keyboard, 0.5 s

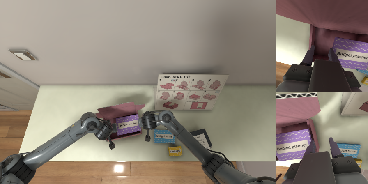R 45 822 138, -4 99 16, 98 1 19, 49. L -168 824 98, -4 98 18, 98 1 18, 49. Base. Head -12 68. Camera 928, 0 92 38, 100 0 0

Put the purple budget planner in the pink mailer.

R> a34 f1 s4 q1 L> a33 s8 q1
